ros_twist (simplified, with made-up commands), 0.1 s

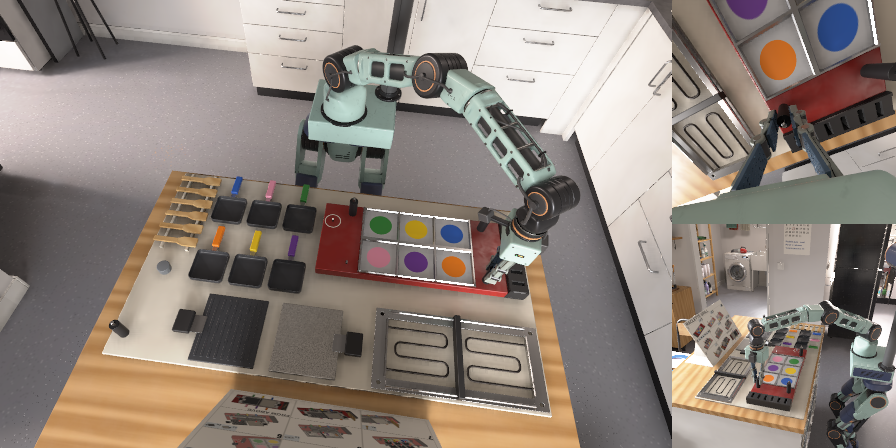R 552 420 86, 0 0 -100, -98 18 0, 20. Base. Camera 1036 79 892, -57 -5 -82, -13 99 4

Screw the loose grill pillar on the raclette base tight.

twist: {linear: {x: 0.007, y: -0.001, z: -0.001}, angular: {x: 0.01, y: -0.02, z: -0.03}}
gripper: {position: 0.036}
cmd_vel: {linear: {x: 0.000, y: 0.000}, angular: {z: 0.00}}
